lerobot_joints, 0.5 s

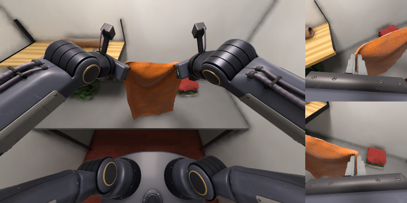R joints -20 -13 20 108 -43 49 24, 415 -120 1228, 82 14 -55, 30 -93 21, 4. L joints 6 -17 36 108 -27 42 3, 415 113 1229, 82 -18 -55, -39 -87 -30, 4. Torso joints 461. Base. Head 0 52. Camera 46 -4 1468, 61 0 -79, 0 -100 0
{"right_j1.pos": -19.5, "right_j2.pos": -13.2, "right_j3.pos": 19.7, "right_j4.pos": 107.6, "right_j5.pos": -43.0, "right_j6.pos": 48.9, "right_j7.pos": 24.1, "right_grip.pos": 4, "left_j1.pos": 5.7, "left_j2.pos": -17.5, "left_j3.pos": 36.2, "left_j4.pos": 107.9, "left_j5.pos": -27.3, "left_j6.pos": 42.2, "left_j7.pos": 3.0, "left_grip.pos": 4, "t1.pos": 461.5, "forward.pos": 0.0, "left.pos": 0.0, "turn_left.pos": 0.0, "pan.pos": 0.0, "tilt.pos": 52.0}

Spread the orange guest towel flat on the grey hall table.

{"right_j1.pos": -19.5, "right_j2.pos": -13.3, "right_j3.pos": 19.6, "right_j4.pos": 107.7, "right_j5.pos": -43.0, "right_j6.pos": 48.9, "right_j7.pos": 24.0, "right_grip.pos": 0, "left_j1.pos": 5.8, "left_j2.pos": -17.5, "left_j3.pos": 36.4, "left_j4.pos": 107.9, "left_j5.pos": -27.4, "left_j6.pos": 42.2, "left_j7.pos": 3.3, "left_grip.pos": 0, "t1.pos": 461.5, "forward.pos": 0.1, "left.pos": -0.4, "turn_left.pos": 0.0, "pan.pos": 0.1, "tilt.pos": 51.9}
